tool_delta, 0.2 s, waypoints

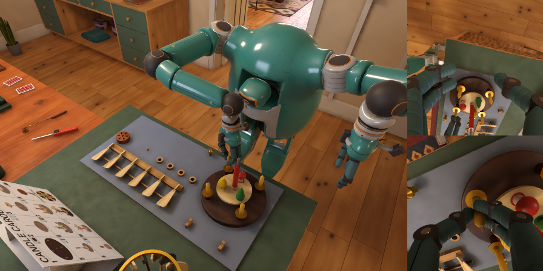R 93 738 643, 1 100 -7, 58 -6 -81, 0, tips 0 -9 144, 12 6 146, -12 12 146. L 358 544 426, 0 100 0, -43 0 -90, 50, tips 0 34 145, 12 -33 147, -12 -33 147. Base. Camera 850, 0 69 72, 100 0 0

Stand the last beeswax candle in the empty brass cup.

R500499509500500500499t500507497i500494498m500494498 L499500500500500500501t500500500i500499500m500499500 B500501500
